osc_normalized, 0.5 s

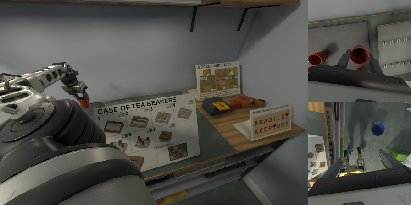R 358 -185 402, 0 0 -100, 0 -100 0, 110. L 97 796 131, 14 15 -98, 73 -68 0, 51. Base. Head 52 36. Camera 93 69 526, 49 63 -59, 79 -61 0

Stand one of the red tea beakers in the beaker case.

[0.000, 0.000, 0.000, 0.000, 0.000, 0.000, -1.00, 0.482, -0.405, 0.153, -0.001, -0.005, -0.121, 0.16, 0.000, 0.000, 0.000, 0.000, 0.000]
